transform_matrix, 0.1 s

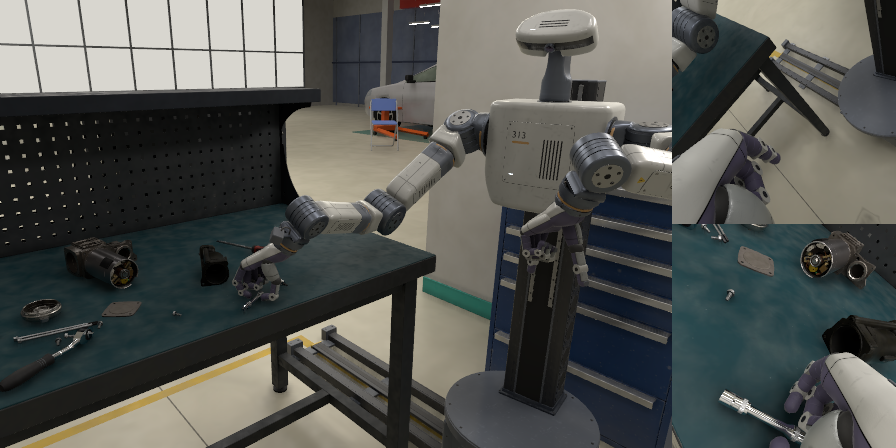R 730 -364 797, 14 5 -99, 35 -94 0, 12, tips 17 28 106, 17 67 108, 7 43 73, -10 40 63, -21 39 58. L 499 179 940, 6 17 -98, 43 89 18, 69, tips 15 10 124, 16 -104 124, 6 -44 75, -10 -40 66, -22 -39 60. Base. Camera 1374 412 1283, -73 -62 -30, -65 76 0
right matrix: 0.928 0.346 0.141 0.730 0.342 -0.938 0.052 -0.364 0.150 0.000 -0.989 0.797; gripper: 0.012; thumb: 0.017 0.028 0.106; index: 0.017 0.067 0.108; middle: 0.007 0.043 0.073; ring: -0.010 0.040 0.063; little: -0.021 0.039 0.058
left matrix: -0.903 0.425 0.056 0.499 0.428 0.887 0.172 0.179 0.023 0.179 -0.984 0.940; gripper: 0.069; thumb: 0.015 0.010 0.124; index: 0.016 -0.104 0.124; middle: 0.006 -0.044 0.075; ring: -0.010 -0.040 0.066; little: -0.022 -0.039 0.060
base: 0.000 0.000 0.000

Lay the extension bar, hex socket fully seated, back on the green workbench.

right matrix: 0.928 0.346 0.141 0.730 0.342 -0.938 0.052 -0.364 0.151 0.000 -0.989 0.798; gripper: 0.013; thumb: 0.018 0.027 0.106; index: 0.017 0.067 0.107; middle: 0.007 0.044 0.073; ring: -0.010 0.040 0.065; little: -0.021 0.040 0.059
left matrix: -0.903 0.425 0.057 0.499 0.428 0.887 0.172 0.179 0.023 0.179 -0.984 0.940; thumb: 0.015 0.011 0.123; middle: 0.007 -0.044 0.075; little: -0.021 -0.039 0.059
